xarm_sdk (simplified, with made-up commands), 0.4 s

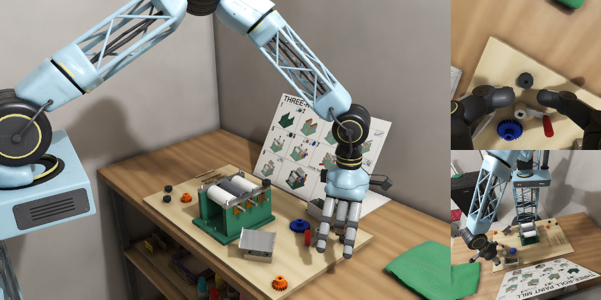R 748 -232 65, 0 1 -100, -78 -63 0, 27, tips 0 -26 158, 30 124 157, 0 24 160, -30 125 157. Base. Camera 84 -971 720, 39 83 -41, 89 -45 -6
arm.set_servo_cartesian([748.4, -232.3, 65.2, -179.9, 0.5, -51.1])
arm.set_gripper_position(150)
arm.move_thumb(0.0, -26.0, 158.0)
arm.move_index(30.3, 124.1, 157.3)
arm.move_middle(0.0, 24.1, 159.9)
arm.move_ring(-30.3, 124.5, 157.0)
base.move(0.0, 0.0, 0.0)

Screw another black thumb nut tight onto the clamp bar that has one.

arm.set_servo_cartesian([749.3, -232.9, 60.9, -180.1, 0.1, -51.1])
arm.set_gripper_position(148)
arm.move_thumb(0.0, -26.5, 158.2)
arm.move_index(30.3, 123.8, 157.6)
arm.move_middle(0.0, 24.3, 159.7)
arm.move_ring(-30.3, 123.9, 157.3)
